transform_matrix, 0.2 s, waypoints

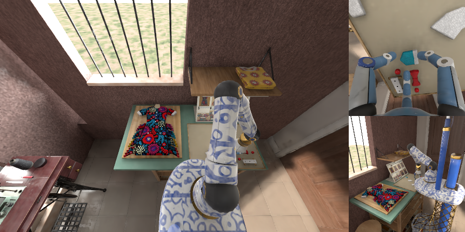R 321 -251 44, 0 1 -100, 75 -66 -1, 53, tips 0 -35 146, 30 17 146, -30 18 147. Base. Head 0 52. Camera 16 151 829, 62 0 -78, 0 -100 0
matrix: 0.662 0.750 -0.001 0.321 0.750 -0.662 0.008 -0.251 0.005 -0.006 -1.000 0.044; gripper: 0.053; thumb: 0.000 -0.035 0.146; index: 0.030 0.017 0.146; middle: -0.030 0.018 0.147
base: 0.000 0.000 0.000
head: 0.002 0.900

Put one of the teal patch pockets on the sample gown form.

matrix: 0.663 0.748 0.001 0.328 0.748 -0.663 0.001 -0.257 0.001 0.001 -1.000 0.029; gripper: 0.054; thumb: 0.000 -0.035 0.147; index: 0.030 0.017 0.147; middle: -0.031 0.018 0.147
head: 0.003 0.900
